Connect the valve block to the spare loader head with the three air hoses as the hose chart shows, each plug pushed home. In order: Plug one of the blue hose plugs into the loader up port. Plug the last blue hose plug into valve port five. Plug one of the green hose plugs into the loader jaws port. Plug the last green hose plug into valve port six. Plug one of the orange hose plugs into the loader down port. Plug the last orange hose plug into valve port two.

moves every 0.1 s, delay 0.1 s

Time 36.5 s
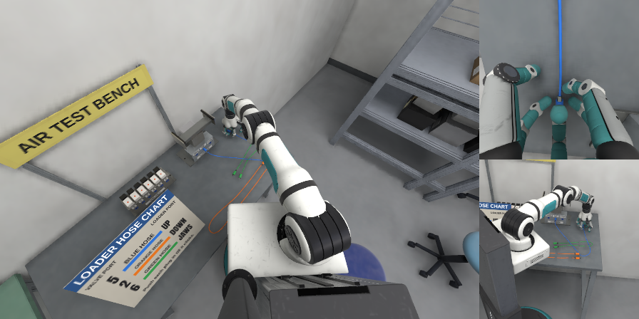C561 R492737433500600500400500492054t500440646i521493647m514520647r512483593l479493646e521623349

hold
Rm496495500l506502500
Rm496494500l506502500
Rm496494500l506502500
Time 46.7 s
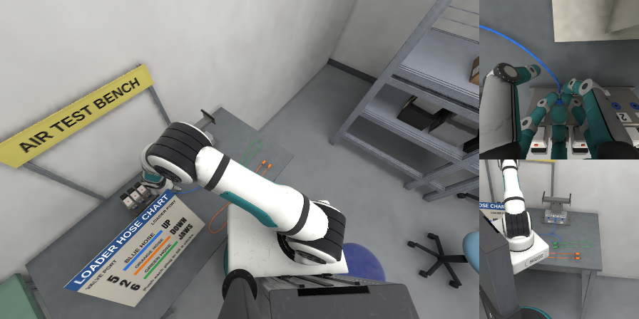C561 R409722332480597517403479507045t500440646i522493647m510504649r512483593l494493648e476578298

R496498504503500503500
R495498504503500503500
R495498504i499500500m492502499l500508499
R495498504m491504499
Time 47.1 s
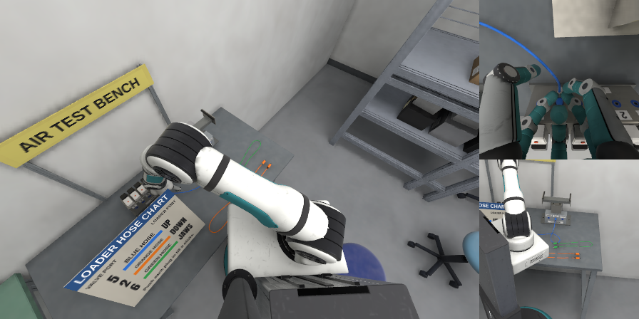C561 R408722332478595520403476506045t500440646i522493647m512503649r512483593l495491647e476578298

hold
hold
hold
R498498503
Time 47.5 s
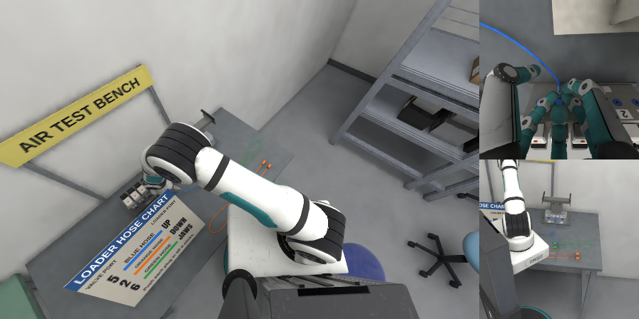C561 R408722333478595520403476506045t500440646i522493647m511503649r512483593l495491647e476579298

hold
R499498501500500500500
R501498499499500499500
R503499498497500498500
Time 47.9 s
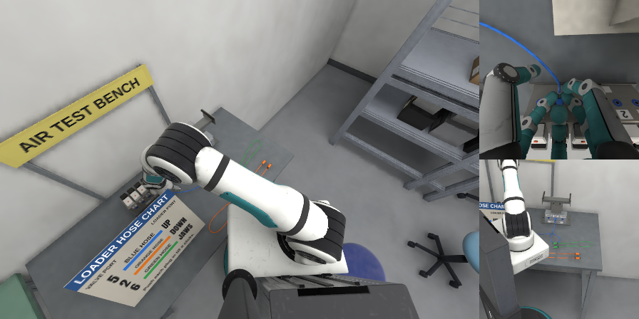C561 R408722332479596520403477507045t500440646i521493647m510505649r512483593l493493648e476579297

R504499497496500497500
R505499496497500497500
R505499496498500498500m494498498l503504498
R504499496m496494497l505502497
